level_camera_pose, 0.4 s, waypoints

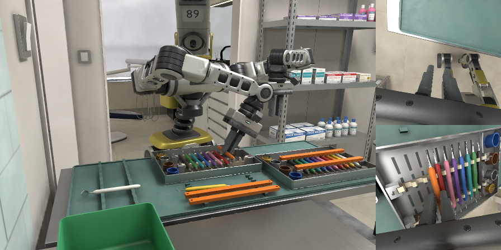R 126 322 874, -48 87 -15, -82 -50 -26, 9. L 332 253 1098, 0 100 0, -95 0 -31, 19. Base. Camera 370, 0 27 96, 100 0 0
R532580468452587485418450474009 L583563525500600500405500469019 B500500500

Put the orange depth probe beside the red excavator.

R532584469453587485417450474000 L583563524499600500405499469019
